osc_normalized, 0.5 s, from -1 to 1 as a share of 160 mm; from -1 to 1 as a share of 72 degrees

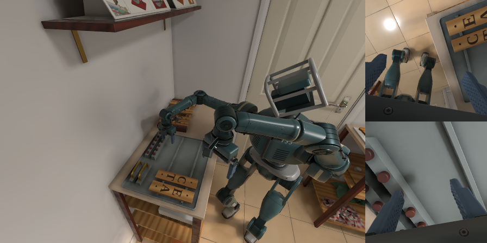R 396 -512 79, -2 -1 -100, -32 95 0, 68. L 480 -34 359, 0 0 -100, 0 -100 0, 110. Base. Camera 814 199 854, -48 -63 -60, -79 61 -1

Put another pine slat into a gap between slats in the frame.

[0.503, 0.478, 0.003, 0.000, -0.005, 0.508, -0.24, 0.000, 0.000, 0.000, 0.000, 0.000, 0.000, -1.00, 0.000, 0.000, 0.000]
